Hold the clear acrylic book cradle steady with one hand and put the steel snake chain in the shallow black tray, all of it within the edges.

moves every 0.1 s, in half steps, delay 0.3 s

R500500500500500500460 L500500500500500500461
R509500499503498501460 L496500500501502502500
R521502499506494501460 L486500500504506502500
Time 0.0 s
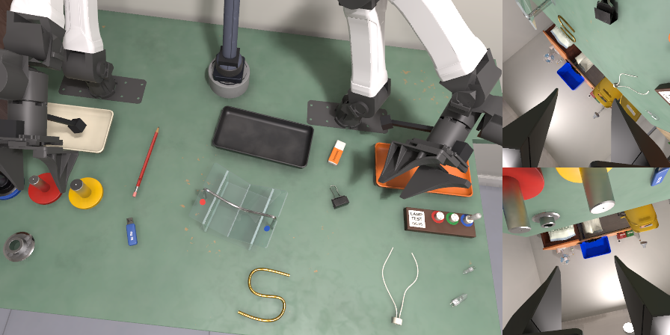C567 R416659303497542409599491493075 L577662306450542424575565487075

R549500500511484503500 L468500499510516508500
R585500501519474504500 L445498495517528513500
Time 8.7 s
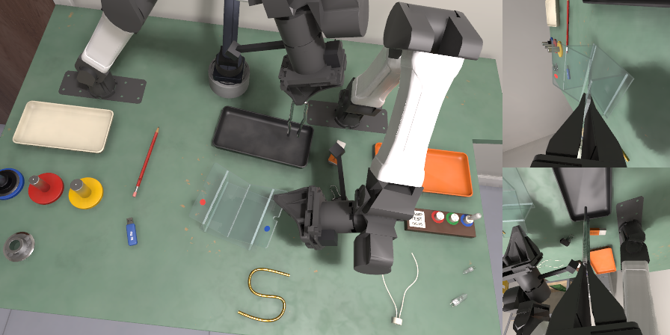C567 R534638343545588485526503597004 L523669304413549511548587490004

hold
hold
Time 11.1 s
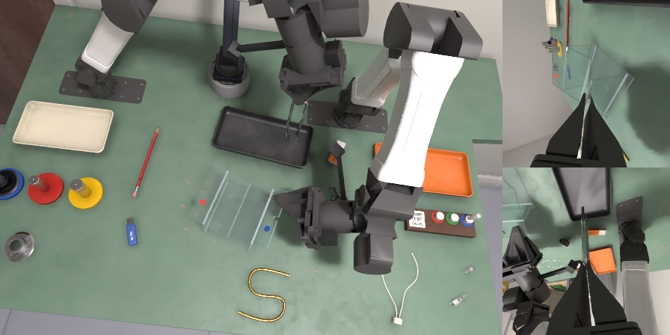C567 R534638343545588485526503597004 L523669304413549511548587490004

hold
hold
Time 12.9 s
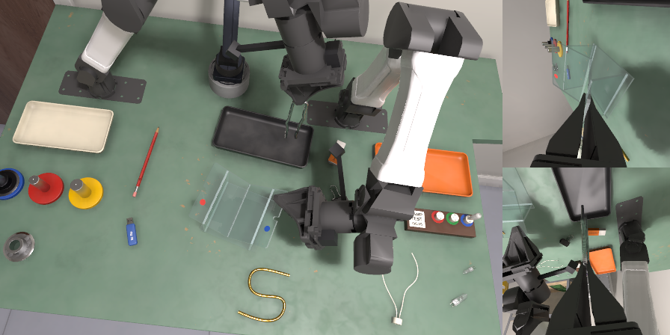C567 R534638343545588485526503597004 L523669304413549511548587490004

hold
hold
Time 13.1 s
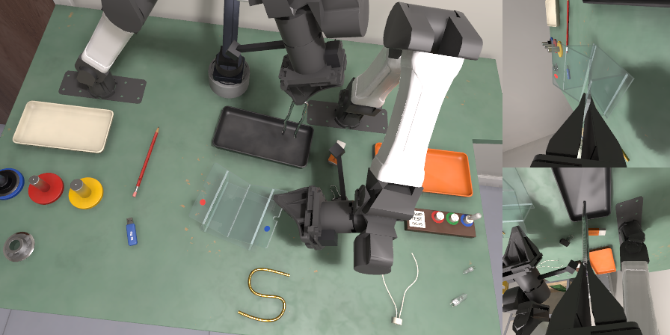C567 R534638343545588485526503597004 L523669304413549511548587490004

hold
R505524504
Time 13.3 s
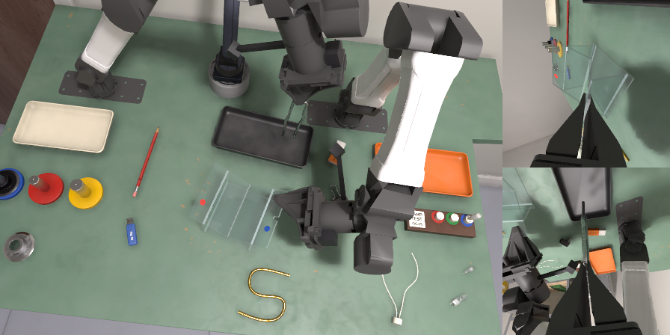C567 R534639343545588485526503597004 L523669304413549511548587490004

R505534504
R501554509502500503500
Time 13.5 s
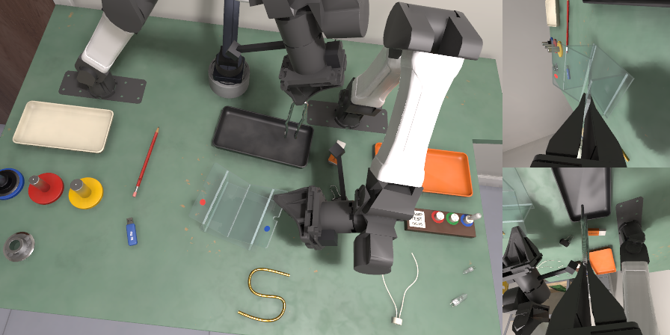C567 R534639343545588485526503597004 L523669304413549511548587490004

R494572513
R482574516501500497500
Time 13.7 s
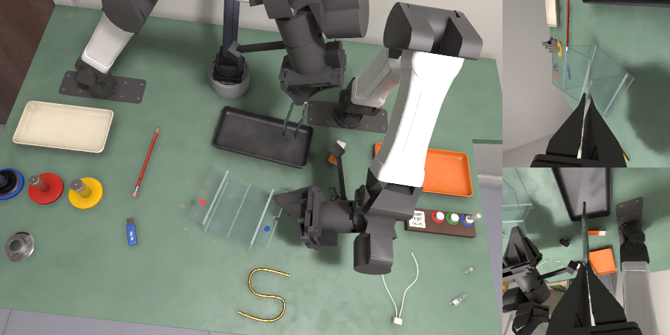C567 R534640343544589486526503597004 L523669304413549511548587490004

R468564520
R458554519496500486500
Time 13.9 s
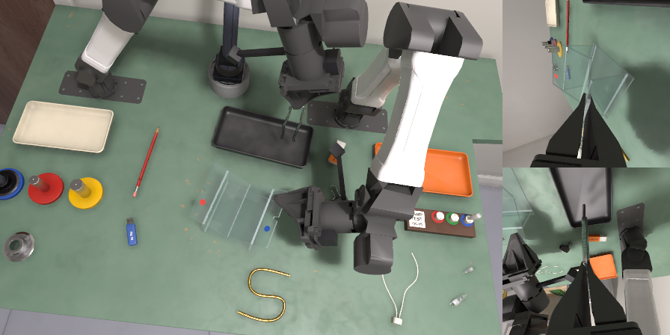C567 R533647344539591487526502597004 L523669304413549511548587490004

R450552518
R446556515
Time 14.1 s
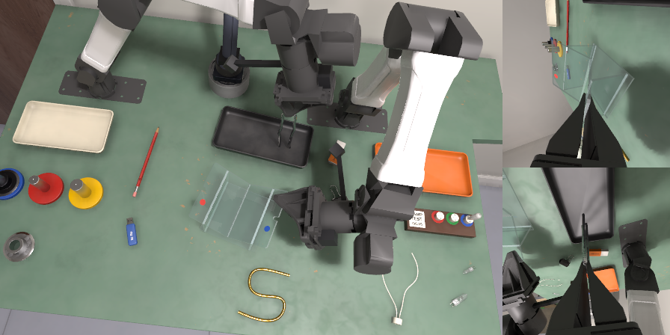C567 R529655345535593489525502597004 L523669304413549511548587490004

R441564516495500484500
R440568514
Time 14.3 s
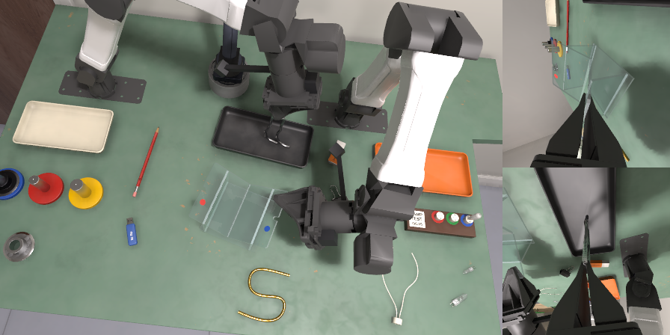C567 R524659347535593489525502597004 L523669304413549511548587490004

R443570515496500486500
R454566510496500486500
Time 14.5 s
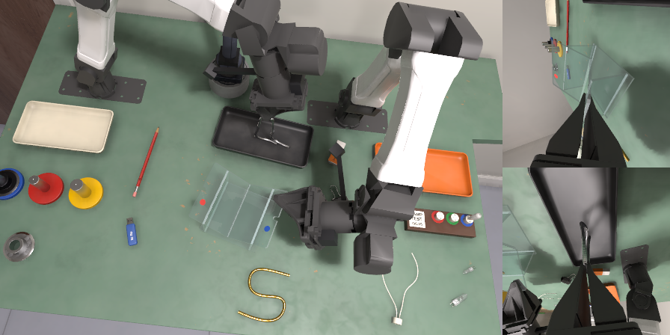C567 R518665349535593489526502597004 L523669304413549511548587490004

R468560506
R486554500
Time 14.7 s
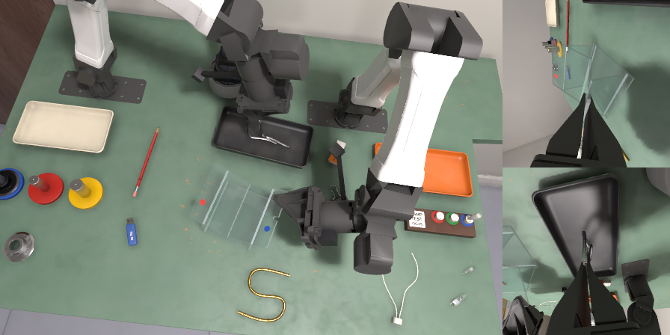C567 R513671350535593489526502597004 L523669304413549511548587490004

R503546493
R512534490
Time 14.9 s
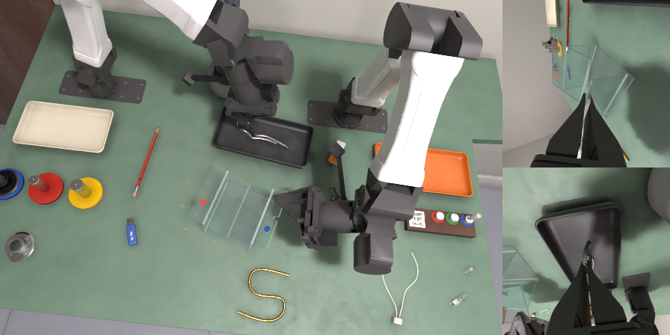C567 R508676352534593489526502597004 L523669304413549511548587490004

R519522488
hold
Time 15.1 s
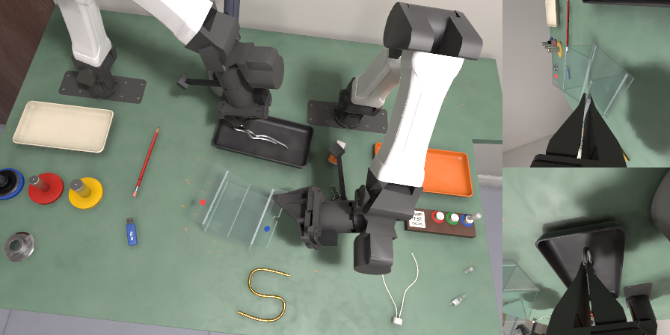C567 R506681353535593489526502597004 L523669304413549511548587490004

R515506490
R510504494
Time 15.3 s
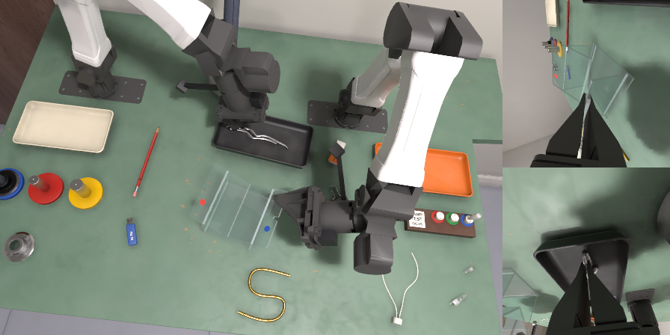C567 R506683352536592488526502597004 L523669304413549511548587490004

hold
hold
